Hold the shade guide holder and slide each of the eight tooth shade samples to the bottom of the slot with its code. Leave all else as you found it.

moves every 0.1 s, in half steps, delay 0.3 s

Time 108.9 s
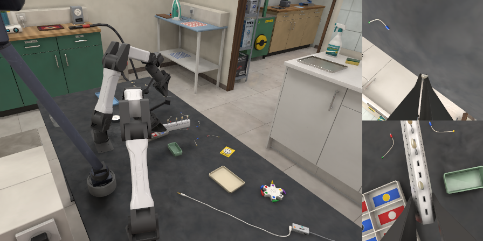C532 R482659493546583531538513408027 L486665577559580507439539569004

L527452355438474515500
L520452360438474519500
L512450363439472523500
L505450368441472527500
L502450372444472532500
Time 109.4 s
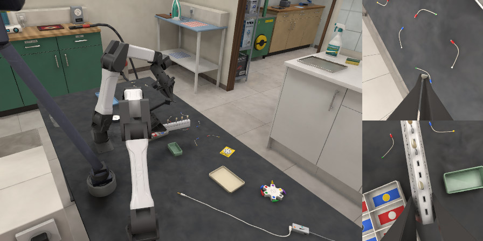C532 R482659493546583531538513408027 L495655541554580476423559523004

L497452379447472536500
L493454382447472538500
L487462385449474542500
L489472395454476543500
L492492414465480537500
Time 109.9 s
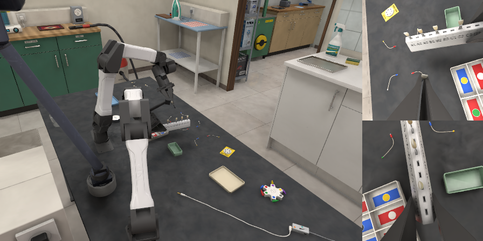C532 R482659493546583531538513408027 L495644511542576451409538481004

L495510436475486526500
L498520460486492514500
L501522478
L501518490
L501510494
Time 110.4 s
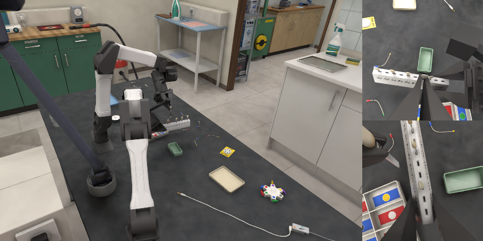C532 R482659493546583531538513408027 L494643493531572437408507462004

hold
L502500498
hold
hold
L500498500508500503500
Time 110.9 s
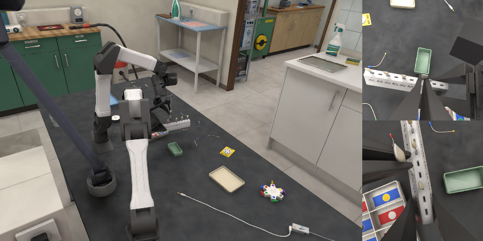C532 R482659493546583531538513408027 L494646492531571437408506462004

L500498502515498508500
L503498504524498513500
L503498504526498514500
L501498504526498512500
L499500504522498511500
L499508504513500506500
